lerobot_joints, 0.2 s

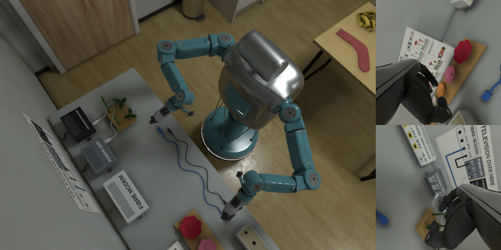R joints 105 28 -85 106 49 -103 59, 571 -155 993, 5 -42 -90, 100 6 3, 16, tips 17 25 106, 17 69 108, 6 43 74. L joints 72 66 -47 109 44 -86 23, 566 432 977, 4 41 -91, -100 3 -4, 16, tips 17 -25 107, 17 -69 108, 6 -43 74. Torso joints 226. Base. Camera 819 313 2182, -27 -27 -93, -80 60 6
{"right_j1.pos": 105.0, "right_j2.pos": 28.1, "right_j3.pos": -84.9, "right_j4.pos": 105.6, "right_j5.pos": 49.3, "right_j6.pos": -103.4, "right_j7.pos": 58.7, "right_grip.pos": 17, "right_thumb_x.pos": 17.1, "right_thumb_y.pos": 24.8, "right_thumb_z.pos": 106.0, "right_index_x.pos": 17.2, "right_index_y.pos": 69.0, "right_index_z.pos": 107.7, "right_middle_x.pos": 6.4, "right_middle_y.pos": 43.3, "right_middle_z.pos": 74.0, "left_j1.pos": 72.1, "left_j2.pos": 65.7, "left_j3.pos": -46.8, "left_j4.pos": 108.8, "left_j5.pos": 44.0, "left_j6.pos": -86.0, "left_j7.pos": 22.8, "left_grip.pos": 17, "left_thumb_x.pos": 17.0, "left_thumb_y.pos": -25.3, "left_thumb_z.pos": 106.6, "left_index_x.pos": 17.2, "left_index_y.pos": -69.1, "left_index_z.pos": 107.6, "left_middle_x.pos": 6.3, "left_middle_y.pos": -43.4, "left_middle_z.pos": 73.9, "t1.pos": 225.7, "forward.pos": 0.0, "left.pos": 0.0, "turn_left.pos": 0.0}

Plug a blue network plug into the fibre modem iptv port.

{"right_j1.pos": 100.1, "right_j2.pos": 27.3, "right_j3.pos": -88.6, "right_j4.pos": 105.4, "right_j5.pos": 44.5, "right_j6.pos": -101.6, "right_j7.pos": 63.5, "right_grip.pos": 17, "right_thumb_x.pos": 17.6, "right_thumb_y.pos": 25.0, "right_thumb_z.pos": 106.4, "right_index_x.pos": 17.2, "right_index_y.pos": 69.1, "right_index_z.pos": 107.6, "right_middle_x.pos": 6.4, "right_middle_y.pos": 43.5, "right_middle_z.pos": 73.7, "left_j1.pos": 66.0, "left_j2.pos": 66.7, "left_j3.pos": -48.8, "left_j4.pos": 108.5, "left_j5.pos": 40.0, "left_j6.pos": -79.4, "left_j7.pos": 26.1, "left_grip.pos": 17, "left_thumb_x.pos": 17.5, "left_thumb_y.pos": -25.0, "left_thumb_z.pos": 106.6, "left_index_x.pos": 17.3, "left_index_y.pos": -69.4, "left_index_z.pos": 108.0, "left_middle_x.pos": 6.3, "left_middle_y.pos": -43.6, "left_middle_z.pos": 73.6, "t1.pos": 226.2, "forward.pos": 0.0, "left.pos": 0.0, "turn_left.pos": 0.0}
